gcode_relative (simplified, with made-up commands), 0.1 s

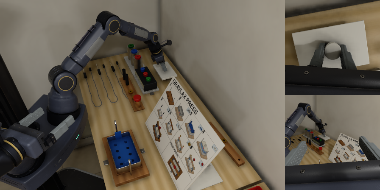R 357 -173 497, 14 99 -7, 97 -13 19, 110. L 399 709 61, 34 15 -93, 42 -91 1, 31. Base. Camera 774 -526 993, -30 68 -67, 93 36 -5

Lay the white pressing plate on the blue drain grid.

T1 G91 G1 X-0.3 Y-0.1 Z0.1
T2 G91 G1 X0.2 Y0.2 Z3.9 A0.0 B0.0 C0.0 S0.0
